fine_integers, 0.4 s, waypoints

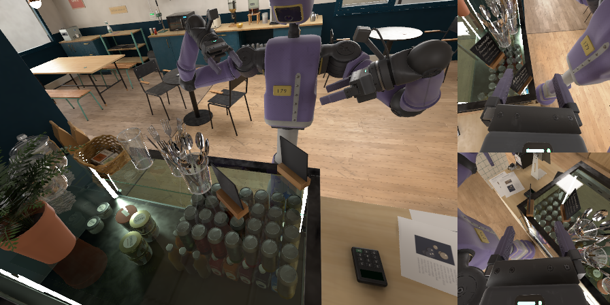R 221 -169 322, 51 69 -52, 82 -57 5, 68. L 304 108 281, -15 -87 -48, -97 21 -8, 68. Camera 828 47 542, -70 -30 -65, -29 95 -13
22099,-16940,32176,-21326,-11551,-12321,6800,30408,10792,28066,13423,-17425,8863,6800

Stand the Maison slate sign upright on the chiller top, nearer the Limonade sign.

22036,-17068,32135,-21308,-11572,-12327,6800,36177,4184,17502,10981,-18238,4781,6800
